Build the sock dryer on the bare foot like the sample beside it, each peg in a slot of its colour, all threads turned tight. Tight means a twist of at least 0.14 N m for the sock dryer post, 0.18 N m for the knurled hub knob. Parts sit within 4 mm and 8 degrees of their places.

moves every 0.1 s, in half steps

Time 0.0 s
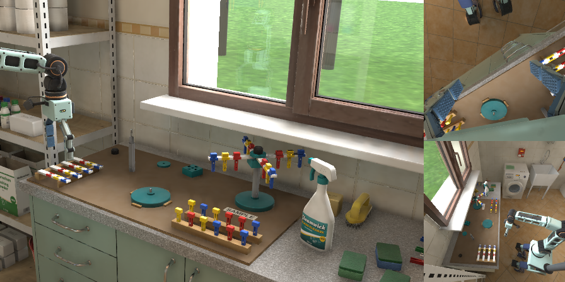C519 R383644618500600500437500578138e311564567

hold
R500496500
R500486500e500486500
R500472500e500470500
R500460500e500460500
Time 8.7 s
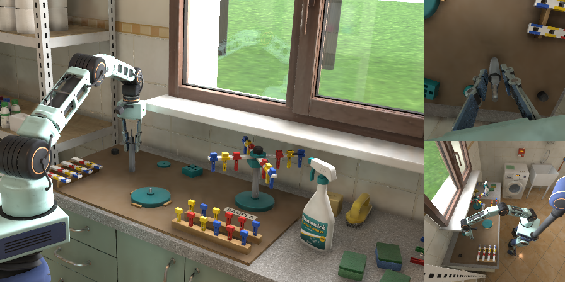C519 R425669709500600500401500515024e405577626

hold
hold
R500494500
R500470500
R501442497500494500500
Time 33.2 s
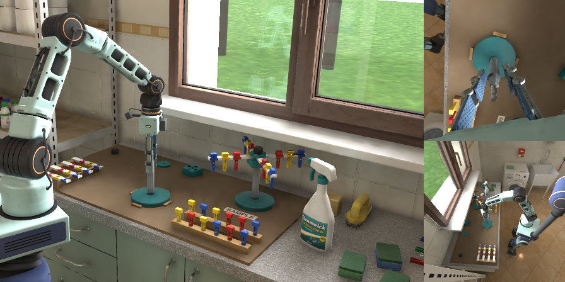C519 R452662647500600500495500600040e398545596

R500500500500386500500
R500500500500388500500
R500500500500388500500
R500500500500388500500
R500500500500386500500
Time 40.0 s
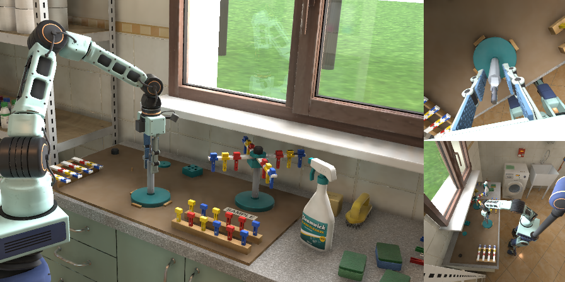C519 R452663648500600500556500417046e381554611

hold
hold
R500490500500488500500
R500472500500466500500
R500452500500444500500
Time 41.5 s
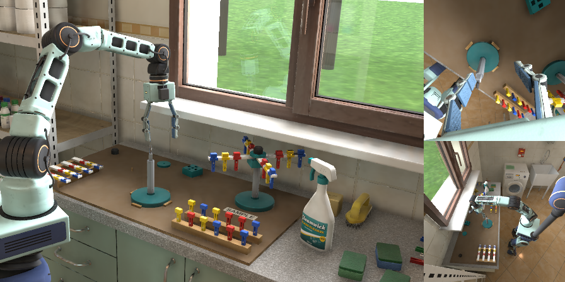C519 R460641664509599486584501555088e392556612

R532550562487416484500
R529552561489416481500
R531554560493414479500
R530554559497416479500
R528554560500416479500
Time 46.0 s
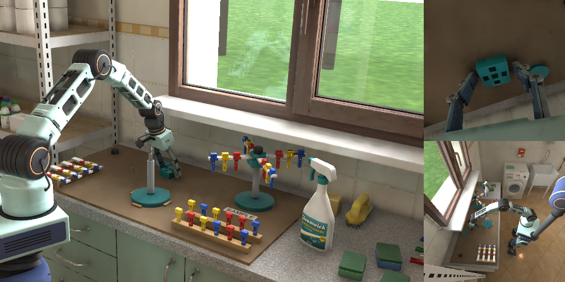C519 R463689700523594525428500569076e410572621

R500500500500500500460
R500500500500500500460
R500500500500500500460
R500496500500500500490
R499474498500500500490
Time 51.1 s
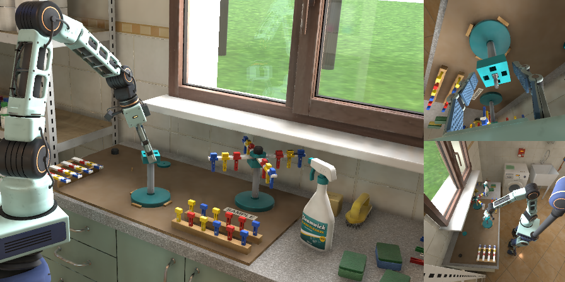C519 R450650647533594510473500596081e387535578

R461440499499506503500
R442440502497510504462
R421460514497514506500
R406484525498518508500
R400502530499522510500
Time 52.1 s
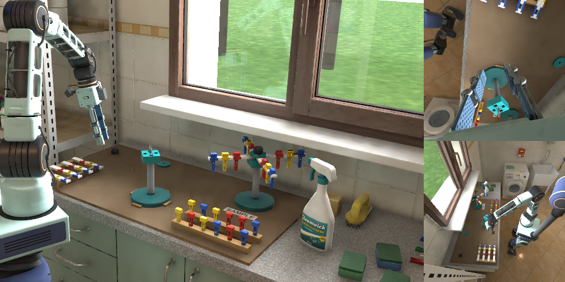C519 R405643658521598499507500600043e379536581

R404534533501524511500
R406536532502524512500e471518539
R407536531502524512500
R408538533504524511500
R411542533503524510500
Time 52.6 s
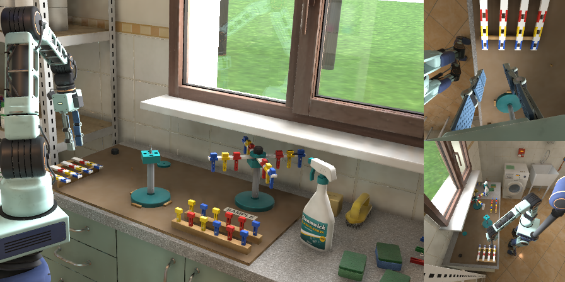C519 R379653667511599496530500596043e371541592

R408544533503524510500
R411548533505522509500
R416550530505520509500
R420556528505518509500
R431560524505516509500
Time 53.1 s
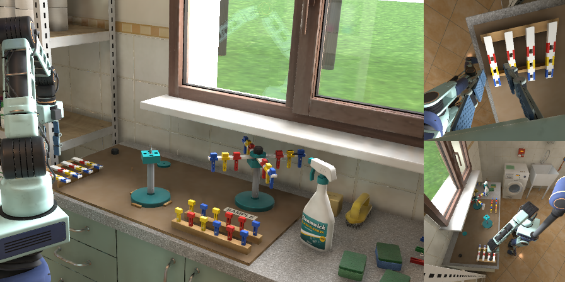C519 R355667676502600498549501587043e362550603

R459554516505510504500
R485546506504506503500
R498524501
R502508499
hold
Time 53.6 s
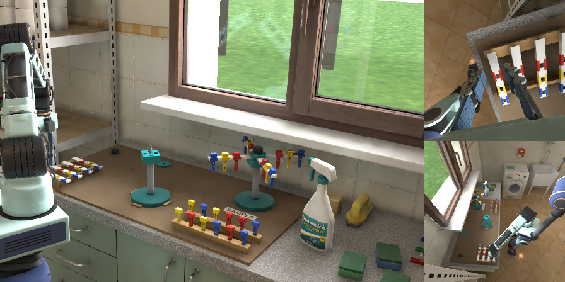C519 R350676678500600500553500585043e360554607

hold
R499518503
R498536505
R498542505
R501532502
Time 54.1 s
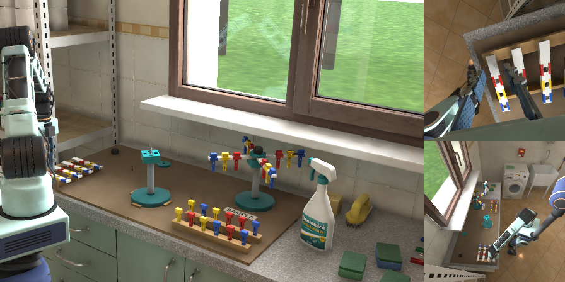C519 R349682679500600500553500585043e359557611

R502518499
hold
hold
R500500500500500500460
R500500500500500500460
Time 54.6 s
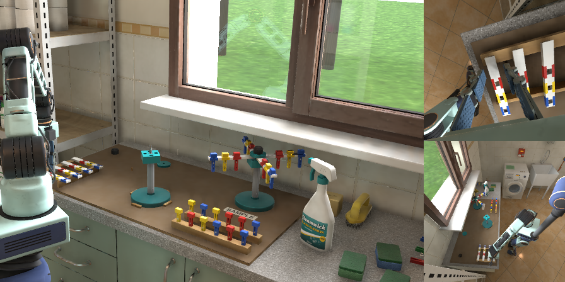C519 R349685679500600500553500585042e359558612

R500500500500500500460
R500500500500500500466
hold
hold
R500494500
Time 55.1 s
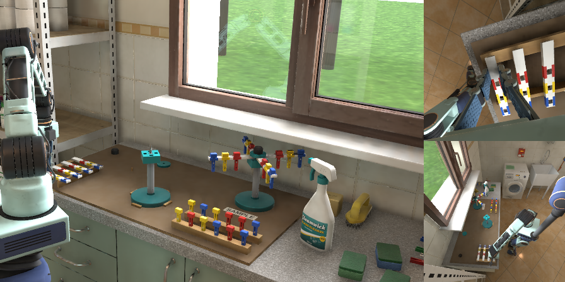C519 R349685679500600500553500585019e359558612

R500472500
R503446498
R518430492500504500500
R540428485500508500500
R563430477498512501500
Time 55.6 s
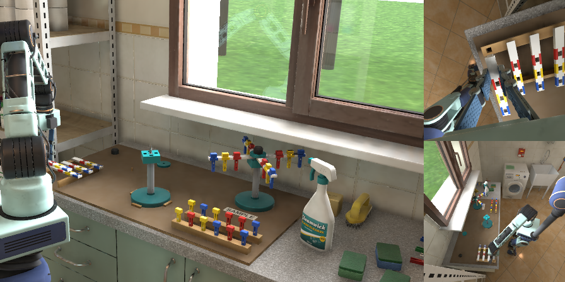C519 R354671677500600501556499583019e362551604

R577432469497514499500
R584434465499516498500
R587438463499518498500
R588444465497518499500
R591444466497518499500
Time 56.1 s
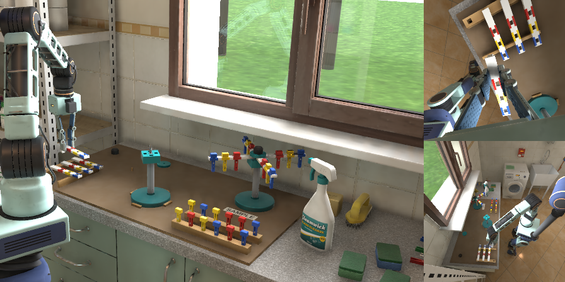C519 R376653668500600500568500573019e372540590

R590446464500520500500
R592448463500520500500
R592452463497520499500
R594454464497520499500
R594454464499520498500
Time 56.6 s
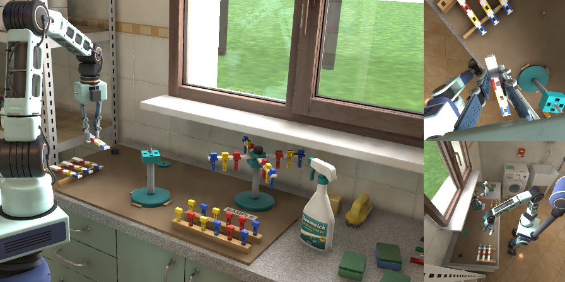C519 R402639658499600500581501559019e380535579

R595456461499520498500
R598460462499520498500
R596466463500520500500
R598470462500518500500
R601474460499518498500
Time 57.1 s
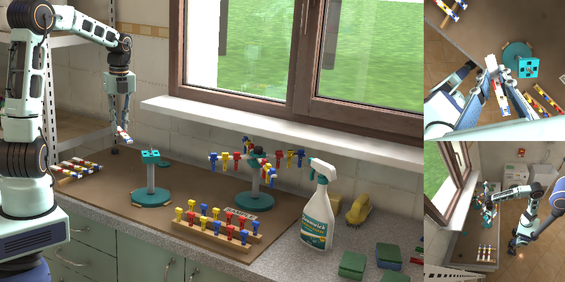C519 R428629647499600501590501543019e385534574

R603484459499518498500
R600500461499516498500
R588528465499516498500
R572552474499514498500
R541560484499510498500
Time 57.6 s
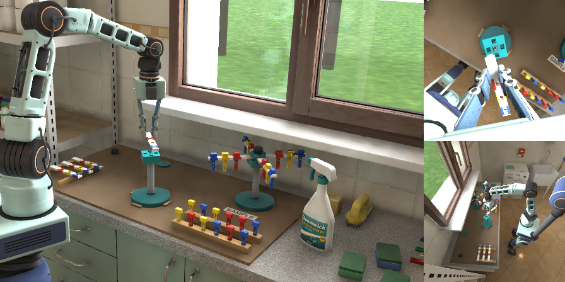C519 R453632637499600500596501529019e391536580

R513552495
R499530498
hold
hold
hold
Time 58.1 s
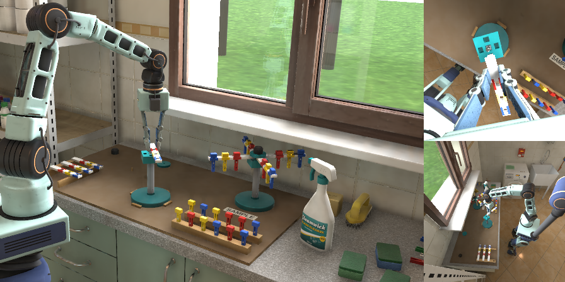C519 R455640636500600500596500527019e393537582

R500510500
R500518500
R500524500
R500524500
R500526500e499506514
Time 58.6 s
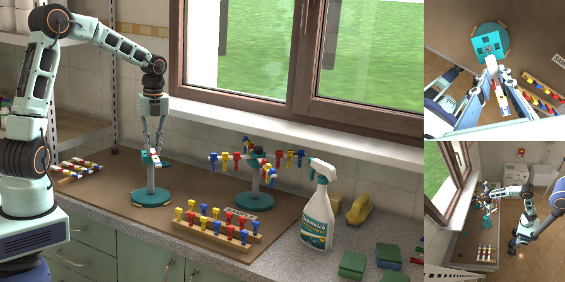C519 R455644636500600500596500527019e393538584

R500526500
R500516500
hold
R500500500
hold
R500500500500500500521
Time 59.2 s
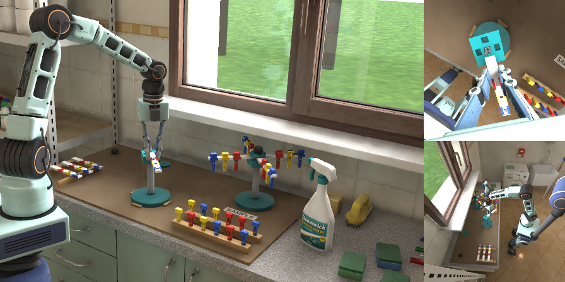C519 R455648636500600500596500527019e393539586

hold
hold
hold
hold
hold
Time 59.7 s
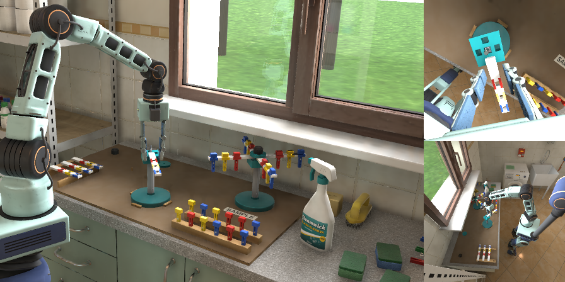C519 R455648636500600500596500527040e393539586

R500496500
R498474501
R491452505500498500500
R463450520500492500503
R434462537500488500500
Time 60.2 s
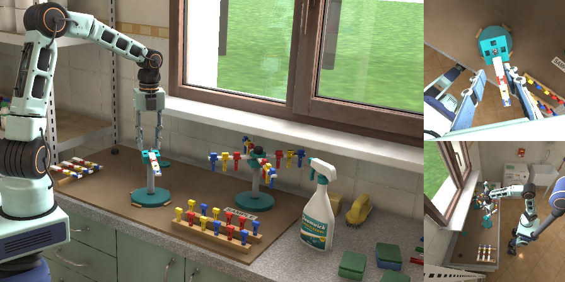C519 R449639639500600500595500531043e391537582

R414482547500484500500
R407498551500482500500
R406510552498482501500
R404516553499480503500
R406522552501480502500
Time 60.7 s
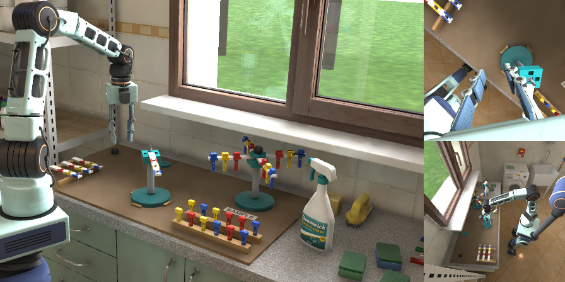C519 R424640653500600500588500547043e385536582

R407526551500480500500
R405528551500478500500
R407530551501478502500
R409532550501478502500
R411534549503478501500
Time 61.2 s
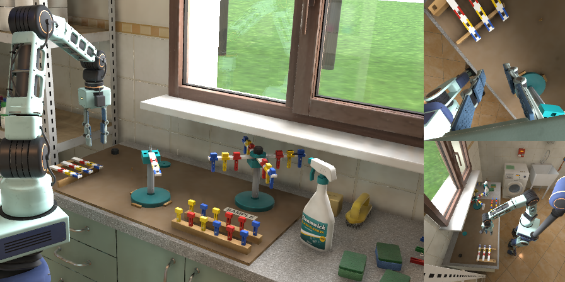C519 R399648667500600499577500564043e378540590

R411534549503480501500
R408538549501480502500
R411540549501480502500e463530545
R412542551500480500500
R414544547500482500500
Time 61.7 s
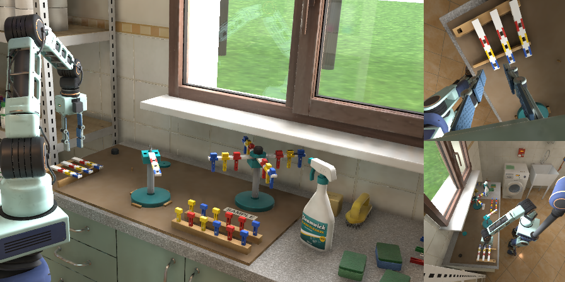C519 R374659681500600499563500578043e369547602

R414550547503482501500
R422554545503484501500
R430558539501486502500
R456556524501490502500
R483546510
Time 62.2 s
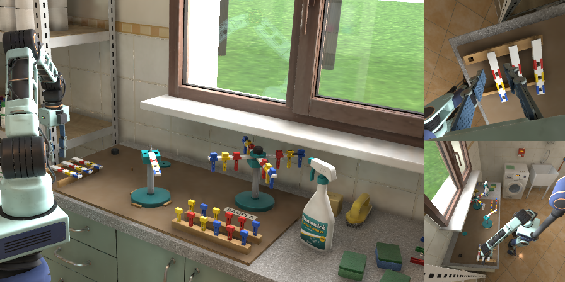C519 R357674690500600499553501585043e361559614

R498524501
hold
hold
hold
R500520500
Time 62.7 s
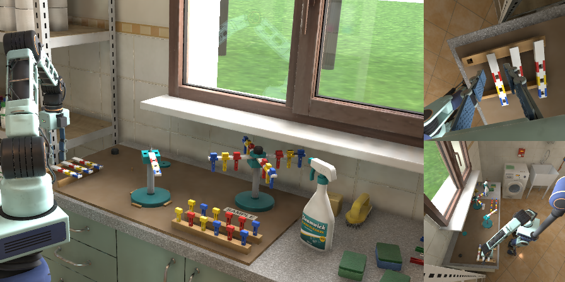C519 R357676691500600500553500585043e361560615

R500540500
R500544500
R500532500500500500460
R502516499500500500460
R500504500502500499460
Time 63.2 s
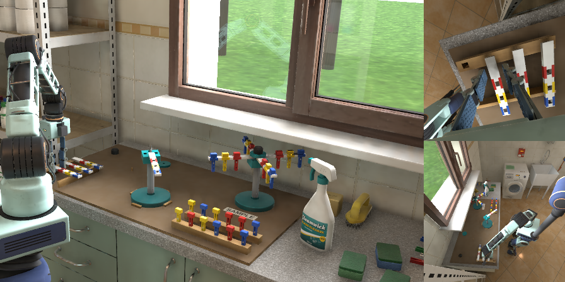C519 R357684690500600500553500585032e361564618

R500500500502500499463
R500500500500500500500
hold
R500496500
R500472500
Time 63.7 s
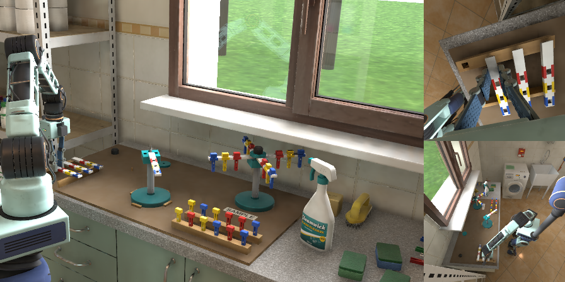C519 R357684690500600500553500585019e360564618

R503442498500496500500
R521418493500478500500
R542412486500456500500
R565418478500442500500
R582430471498434501500
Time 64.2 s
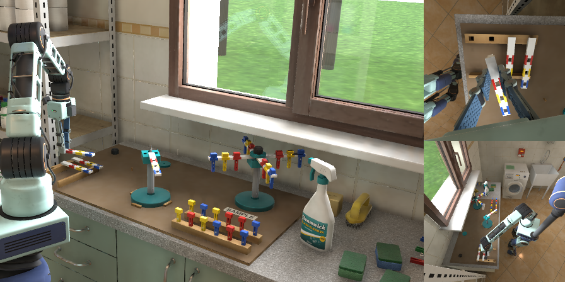C519 R368662687500600501521499598019e368553609

R591442470498428501500
R597450469499424498500
R598454466499422498500
R598458466500422500500
R599462468500420500500
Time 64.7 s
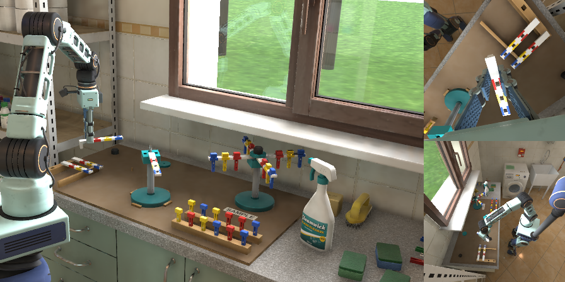C519 R394649678500600501451499587019e383544598

R599464468500418500500
R600466465499418498500
R601468464499420498500
R602470466499420498500
R605472467500422500500
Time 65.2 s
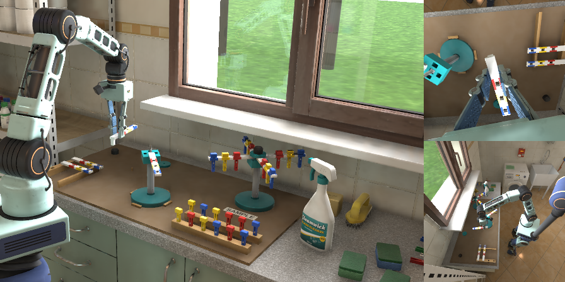C519 R422640668500600500404500529019e394541590

R602476466500428500500
R604478465502432499500
R594486468501442497500
R581492473499454498500
R550510484499472498500
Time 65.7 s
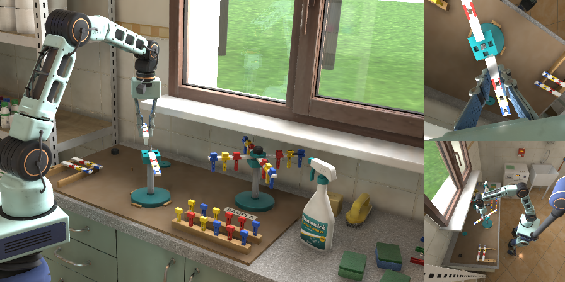C519 R447636660499600500403499477019e404542586

R519524494500488500500
R503520498
hold
hold
hold
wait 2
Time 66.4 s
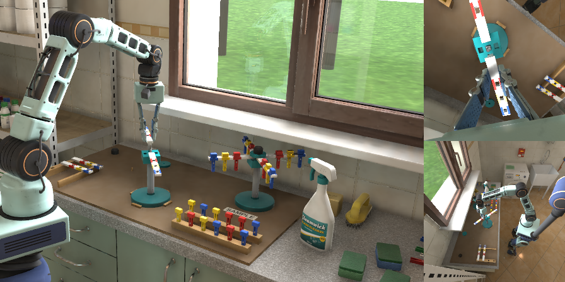C519 R448640659499600500404499474019e406543587

R500508500
R503518501
R503526501
R500528500
R500528500
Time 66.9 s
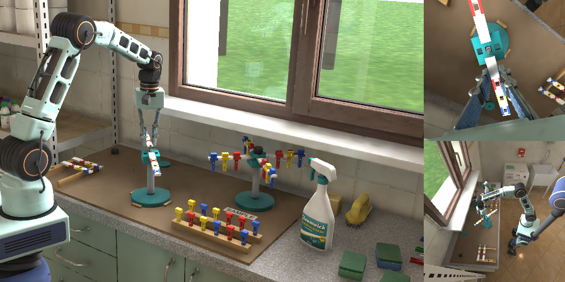C519 R449645659499600500404499474019e407544588

R500526500
R500516500
hold
hold
R500504500500500500521
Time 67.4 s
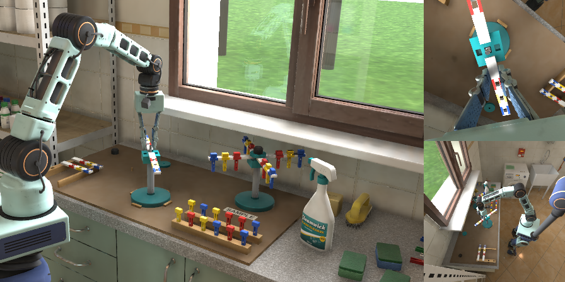C519 R449648659500600500403500474019e408544589

hold
hold
hold
R500494500
R498476501500504500500
